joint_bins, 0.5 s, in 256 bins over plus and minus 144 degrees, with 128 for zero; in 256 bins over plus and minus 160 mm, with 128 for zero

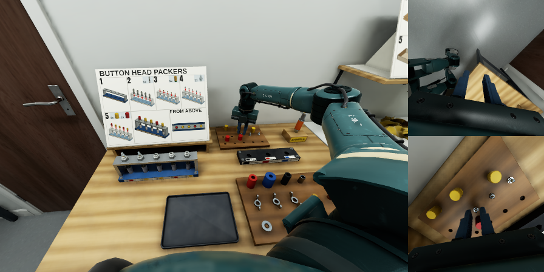R joints 88 59 -103 60 -84 77 -124, 518 -505 43, -1 -2 -100, -82 -57 2, 17. L joints 143 77 -123 125 -71 100 -44, 330 330 237, 0 1 -100, 100 0 0, 29. Torso joints 373. Base. Head -30 39. Camera 103 -43 492, 67 -39 -63, -51 -86 0

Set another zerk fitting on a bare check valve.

126 127 128 127 128 126 128 40 128 128 128 128 128 128 128 68 128 128 128 128 128 128
